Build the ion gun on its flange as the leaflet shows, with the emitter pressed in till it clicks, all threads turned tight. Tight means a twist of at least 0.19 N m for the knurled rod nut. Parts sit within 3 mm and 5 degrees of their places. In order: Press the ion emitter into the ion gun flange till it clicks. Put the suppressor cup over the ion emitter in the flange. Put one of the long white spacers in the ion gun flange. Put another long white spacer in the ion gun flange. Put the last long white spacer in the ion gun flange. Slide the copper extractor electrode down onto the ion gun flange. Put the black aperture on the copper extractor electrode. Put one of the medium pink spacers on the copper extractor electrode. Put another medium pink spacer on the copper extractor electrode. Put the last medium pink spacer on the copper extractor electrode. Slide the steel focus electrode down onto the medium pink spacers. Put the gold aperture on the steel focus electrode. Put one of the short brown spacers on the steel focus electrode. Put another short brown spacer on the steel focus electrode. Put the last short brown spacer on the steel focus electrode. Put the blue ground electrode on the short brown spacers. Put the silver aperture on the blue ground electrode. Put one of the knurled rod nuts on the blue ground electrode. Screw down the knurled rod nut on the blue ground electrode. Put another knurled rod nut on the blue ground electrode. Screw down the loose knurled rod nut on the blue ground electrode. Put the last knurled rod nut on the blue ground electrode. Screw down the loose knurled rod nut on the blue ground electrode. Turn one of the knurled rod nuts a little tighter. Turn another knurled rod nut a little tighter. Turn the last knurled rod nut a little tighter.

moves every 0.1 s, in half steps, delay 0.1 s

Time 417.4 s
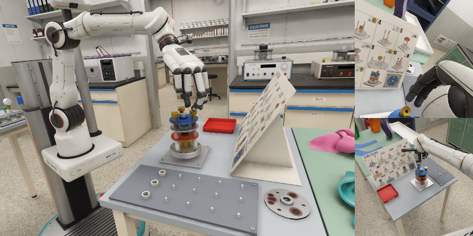C519 R507542414500600500556500417029t521541677i534591678m508592677r486557594l470555584e385479467

R498522500
R496518500
R496510500500500498500
hold
hold
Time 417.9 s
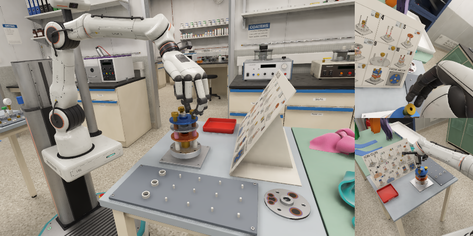C519 R507547414501600500557500418029t521541677i534591678m508592677r486557594l470555584e384479467

R498498500
Rt500504500i500497500m501498501
Rt500506500i500494500m501496501
Rt500506500m500495500
Rt500506500i500494500m500494500
Rt500501500i500494500m500494500
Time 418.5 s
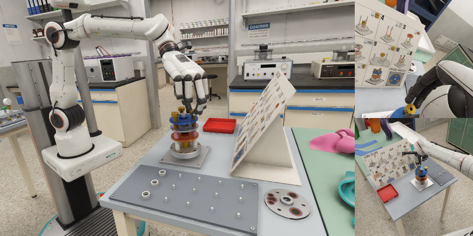C519 R507547414501600500557500418019t521546677i534586678m509587678r486557594l470555584e384478467

Rt500500499i500499500m500495500
Rt500509497i499496498m500497498
Rt502523493i498490496m499492496r500500497l501501497
Rt503530490i497486495m499489494r500500496l501501496
Rr500500496
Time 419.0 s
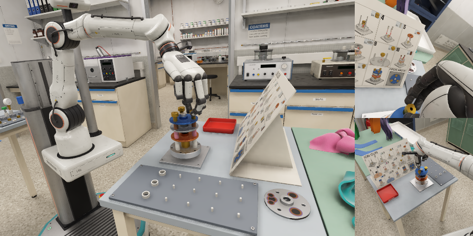C519 R507547414501600500557500418013t521548677i534583678m509583678r486557592l470556583e384479467

Rt503531489i497485495m499487494r500500496l501501496
Rt504534487i496483494m499486493r500500496
Rt505537485i496482493m499484493r500501496l500501497
Rr500501496l500501497
Rt505536485m500485493r500501496l500501497
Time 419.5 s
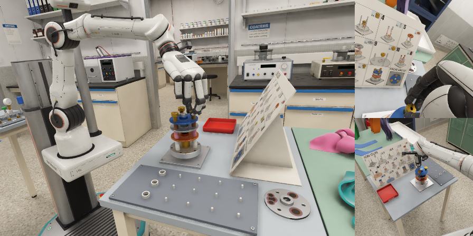C519 R507547414501600500557500418012t521550677i534582678m508582677r486558586l470557577e384478467

Rt504535486m500486493r499501496l500501497
R498498498500508500500
R498498498500518500500t504534486i497483493r499502498l500501498
R498498498500524500500
R498498498500528500500t505533487i496484494m499486493r500502498
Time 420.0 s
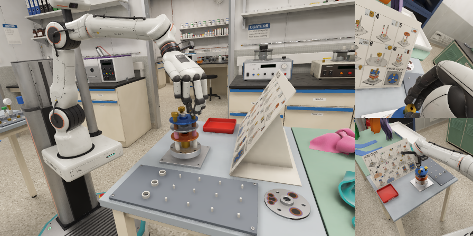C519 R507547414501600500550500413011t520549676i535582678m509583677r486559581l469559573e385479467

R500498498500528500500
R500498498500528502500
R498498498500530502500
R498498498500530500500
R498498498500530500500t509532488
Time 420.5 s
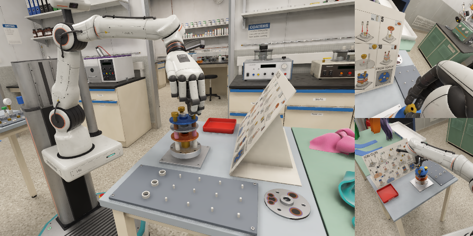C519 R508547414501600500525500403012t518550676i534582678m508584678r486561580l469559573e392481467

R498498498500530502500
R498498498500530502500
R498498498500528502500
R498498498500530500500
R498498498500528500500t511533487
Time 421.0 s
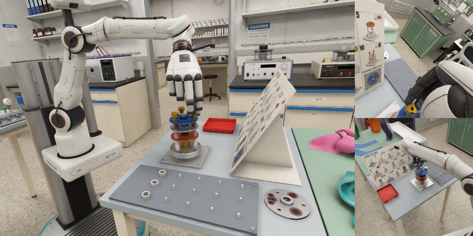C519 R508547414501600500499500400012t517550676i534581678m508584678r486561580l469559573e400484466

R498498498500522502500
R498498498500514502500
R498498498500512500500
R496498498500512500500
R496498498500512500500
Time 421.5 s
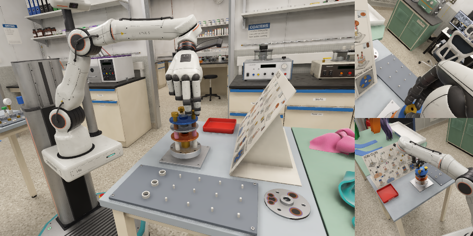C519 R508547414501600500483500402012t517550676i534581678m508584678r486561580l469559573e406487465

R498498498500510500500t513533487
R498498498500510500500
R496498498500512500500
R496498498502512500500
R498498498502510500500
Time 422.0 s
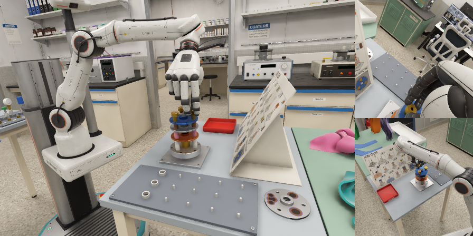C519 R508547414501600500474500404012t517550676i534581678m508584678r486561580l469559573e409488465

R498498498500510500500
R496498498500512500500t514533487
R498498498500512500500
R498498498500512500500
R496498498500512500500
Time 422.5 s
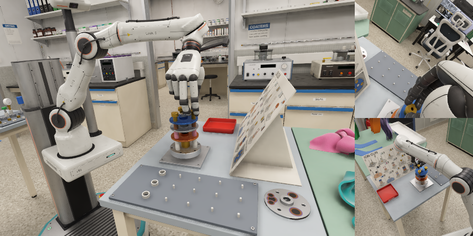C519 R508547414501600500465501406012t517550676i534581678m508584678r486561580l469559573e412491464

R496498498500512500500t515533487i496484494m500484492
R498498498500512500500
R496498500500498500500
R496498500
Rt516533487
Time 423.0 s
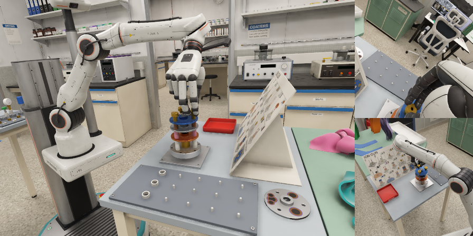C519 R508547414501600500462500407012t518550676i534582678m509584678r486561580l469559573e414492464

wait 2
Rt512525491i497487495m499488494
Rt504509498i499496499m500496499
R498496498t500499500i500501500m500501500
Rt500499500m500501500
Rt501499500i500502500m500502500
Rt501499500i500503500m500502500
Rt502495500i500507500m500505500r500499502l500499502
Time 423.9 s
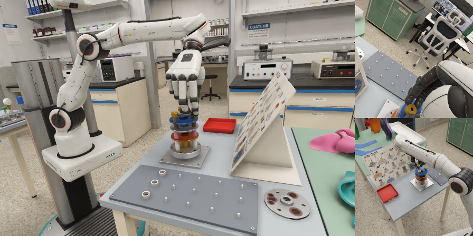C519 R508547414501600500462500407017t517547677i534583678m509586678r486561580l469559573e414492464

Rt503493500i499509500m500507500r500496504l500500504
Rt503495500i500506500m500504500r500498508l501497507
Rt502499500i500502500m500501500r500499506l501499504
Rr500500504l501498506
Rr500500503l501498504
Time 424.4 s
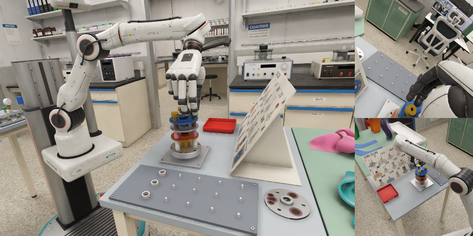C519 R508547414501600500462500408031t521540677i534592678m509593678r486558587l469557579e414492464

Rr500500503l501498504
Rr500500503l500500502
Rr500500503l500500502
R496494500r500500503
R496482500
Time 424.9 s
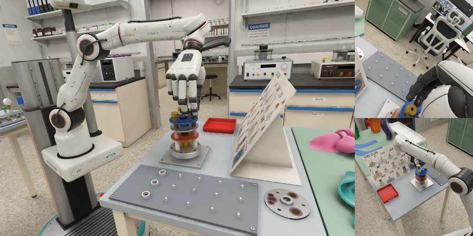C519 R508547414501600500462501408030t521541677i534592678m509592678r486557592l469555584e414492464

R496464500500498500500t500497500i500502500m500502500
R494444500500488500500t500492500i500508500m500508500
R492430503500476500500t500487500i500513500m500513500
R484422505500466500500t500484500i500516500m500516500
R475422510500462500500t500483500i500517500m500517500
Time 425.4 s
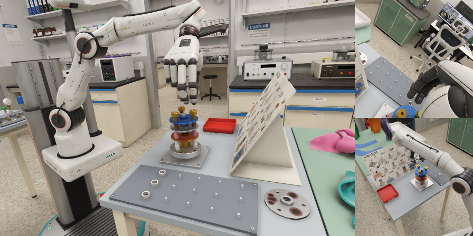C519 R507534415501600500474500403050t521531677i534603678m509603678r486557594l470555585e411490465

R461426515500462498500t500482500i500517500m500517500
R453432519500462498500t500488500
R447432520502462500500
R447436520502464500500
R459452515500474498500
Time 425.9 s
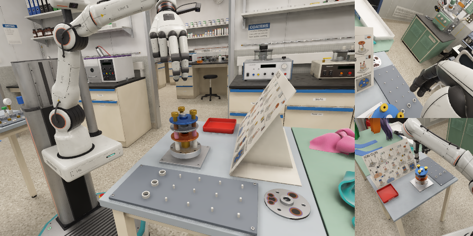C519 R496515419500600501511501401090t521511677i534622678m509622678r486557594l470555585e392481468

R473468510500484500500
R486486505500492500500
hold
hold
hold
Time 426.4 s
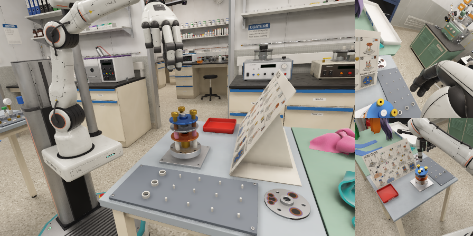C519 R491509421501600500522500402090t521511677i534622678m509622678r486557594l470555585e382478470

hold
hold
hold
hold
hold
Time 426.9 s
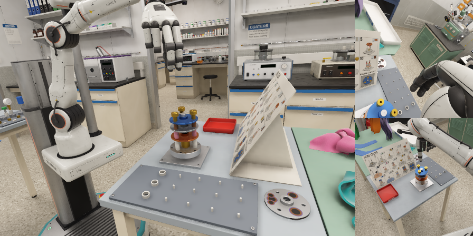C519 R491509421501600501522500402090t521511677i534622678m509622678r486557594l470555585e382478469

hold
hold
hold
hold
hold
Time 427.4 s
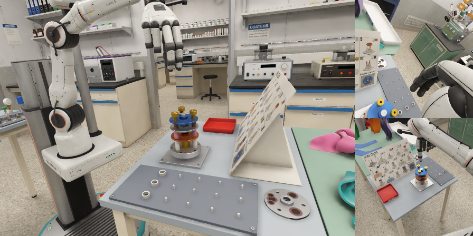C519 R491509421501600501522500402090t521511677i534622678m509622678r486557594l470555585e382478469

done
